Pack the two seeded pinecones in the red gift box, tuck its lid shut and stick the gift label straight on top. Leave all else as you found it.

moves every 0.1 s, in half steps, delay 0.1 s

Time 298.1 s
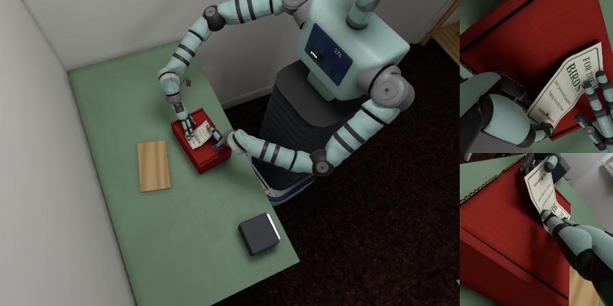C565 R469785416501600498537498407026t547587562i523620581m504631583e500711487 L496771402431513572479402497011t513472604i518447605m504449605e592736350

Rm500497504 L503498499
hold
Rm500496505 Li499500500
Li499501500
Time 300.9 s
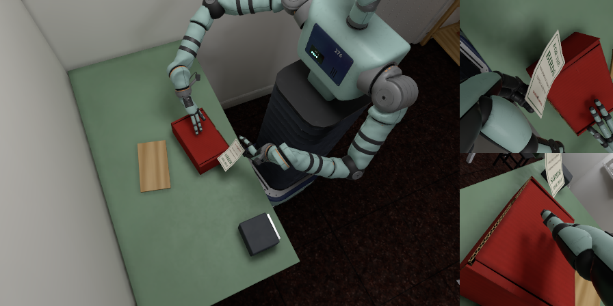C565 R478782420500600498537498407022t547587562i522619584m503626588e500708497 L525756379429509570496400509054t513492605i517421604m504430605e626752353

R498530503 L499498497i501505501
R501516503i500502498m499500500 Li500505501
R504496500i500501499m499496505 Li500505501
R506464494
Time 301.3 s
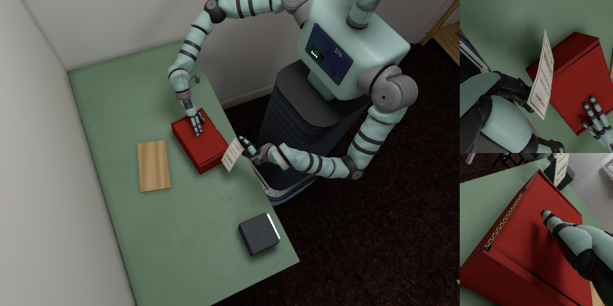C565 R478786421502600496537496407027t547587562i522621581m504632581e501710497 L525756379429509570496400509051t513492605i518427605m504430605e625752353

R519448500i500502497m500496506 Li500503500
R547464522i500502498m500499501
R554490531m500501500
R532516520
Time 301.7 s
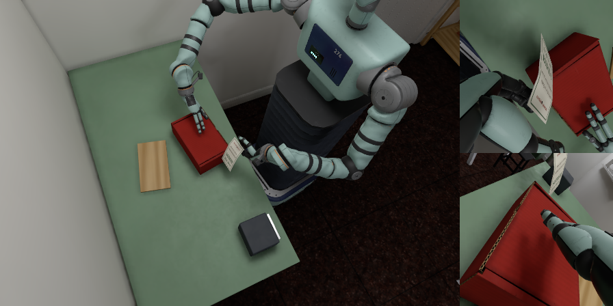C565 R484780423500600499537498407025t547587562i522622580m503628587e501704505 L525756378429509570496400509049t513492605i518430605m504430605e626752353

R509532508i500499500m500501499
R498538503i500499501
R498532503i500498502
R501516503m500499500 Li500499500
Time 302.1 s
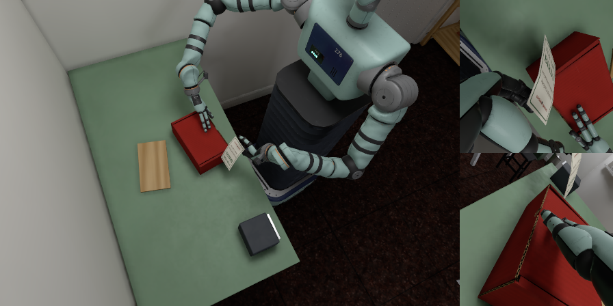C565 R486786425501600498537498407027t547587562i522621580m504632582e502708504 L525756378429509570496400509049t513492605i518431605m504430605e625752353

Rm499497504
hold
Rm499496506
R503500499i500498503m499495506
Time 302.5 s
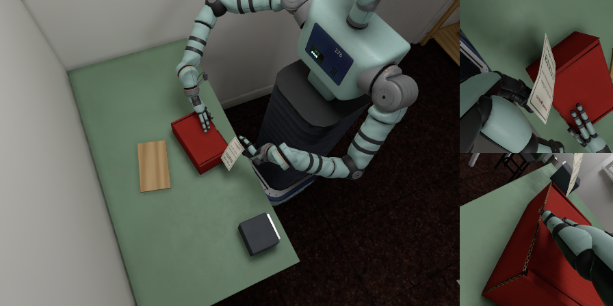C565 R486787425502600496537496407028t547587562i522622579m504634579e502709504 L525756378429509570496400509049t513492605i518430605m504430605e625752353

R504472498i500497503m499494507
R505442496i500497504m500493508
R503440499i500499501m500496505 Li500499500
R500458512502502501500i500501499m501500500
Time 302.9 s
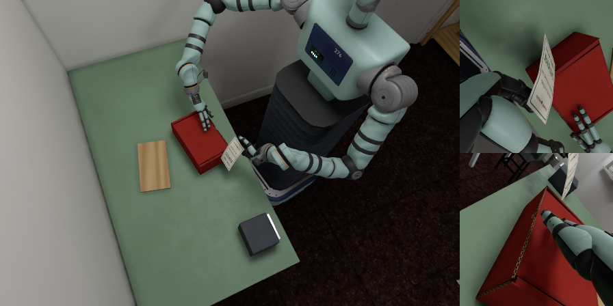C565 R486780425501600498537498407024t547587562i522620582m503627587e501703506 L525756378429509570496400509049t513492605i518430605m504430605e625752353

R496460537502504501500
R488454565500508500500m500502498
R482454590501512498500
R477458606501514498500
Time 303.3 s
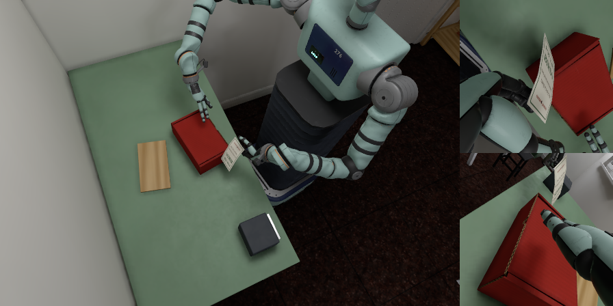C565 R484771435500600498532498405025t547587562i522620581m504629586e504695518 L525756378429509570496400509050t513492605i518429605m504430605e626752353

R478460608500514500500
R479462602500512500500
R483470577501510498500 Li499500499
R488480549501506498500
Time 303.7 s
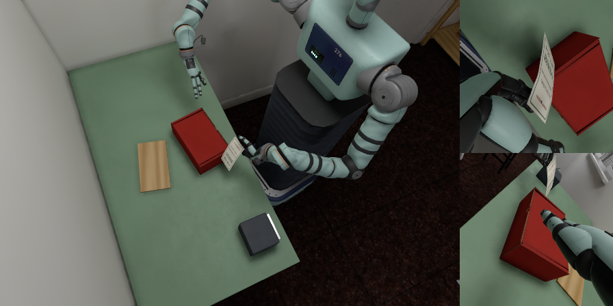C565 R478763458500600498522498403025t547587562i522620581m503629586e511686532 L525756379429509570496400509050t513492605i518429605m504430605e625752353

R494488525
R500494507
hold
Li501501501
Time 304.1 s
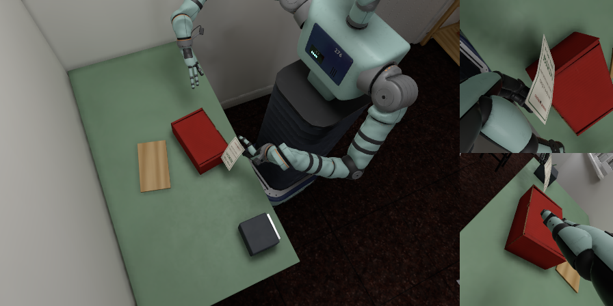C565 R477761463501600499521498402025t547587562i522620581m503629586e513684534 L525756378429509570496400509050t513492605i517429604m504430605e625752353

L504496500t500498500m500502500
L504490500t500495500m500505500
L504484498
L502476497t500496500m500505500
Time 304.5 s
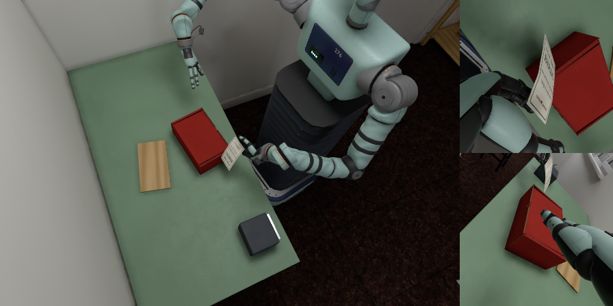C565 R477761463501600499521498402025t547587562i522620581m503629586e513684534 L525755378429509570496400509045t513490605i518430605m504433605e625752352

L501466498t500496500m500505500e488496497
L492462505t500496500m500505500e461522567
L489472510t500496500m500505500e435538648
L486490515502500497500t500496500m500505500e429522658
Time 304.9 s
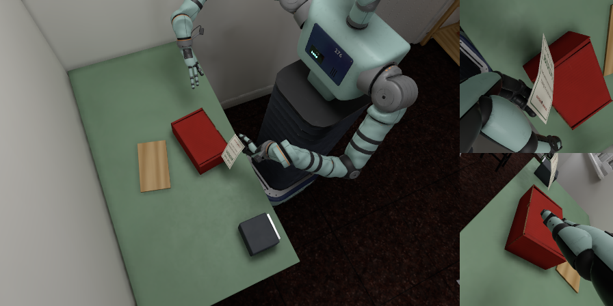C565 R477761463501600499521499402025t547587562i522620581m503629586e513684534 L524749378429509570496400509038t513485605i518430605m504439605e617756367

R503498502499502502500 L479498522503498495500t500496500m500505500e439498615
L480498521503498495500t500496500m500505500e457490565
R504496498500500500500 L489498510t500496500m500505500e478492529
Lt500496500m500505500
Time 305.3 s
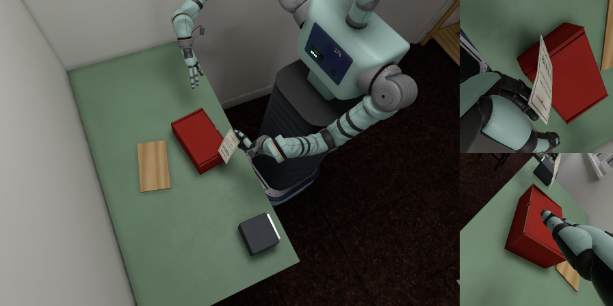C565 R477761463500600498520498402025t547587562i522620581m503629586e513684534 L519748383429509570493400506030t513481605i518430605m504445605e608755383

Lt500495500m499505500
R503496499 Lt500495500m499505500
Lt500496500m500506500
Lt500495500m500506500
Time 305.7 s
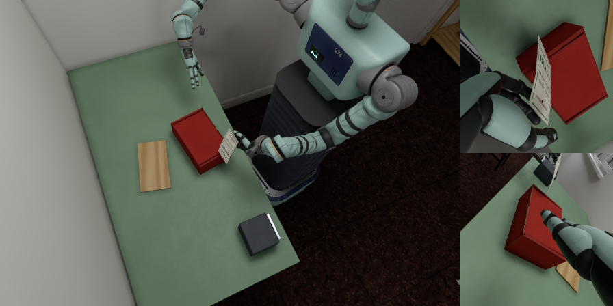C565 R477761463500600498520498402025t547587562i522620581m503629586e513684534 L519748382429509570493400506022t513475605i518430605m503451606e608755383

Lt499495500m500506500
Lt499495500m500505500
Lt500495500
Lt500495500
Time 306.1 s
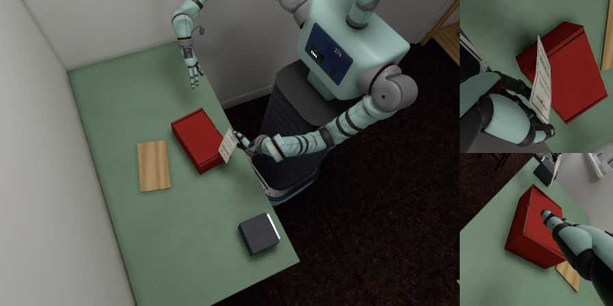C565 R477761463501600498520498402025t547587562i522620581m503629586e513684534 L519748383429509570493400506013t512470605i518430605m503458606e608755383

Lt500495500
Lt500498499i500501500m500501499
Lt500496498i500503500m500503499
Lt501493497i500506500m500504498
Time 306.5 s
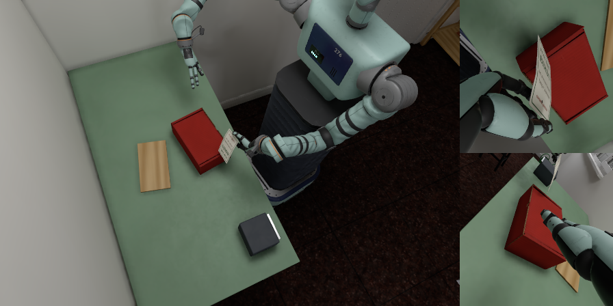C565 R477761463501600498520498402025t547587562i522620581m503629586e513684534 L519748383429509570493400506008t513466605i518430605m503459605e608755383

Lt501491496i500507499
Li500506499m501504498
Lt500494498
hold
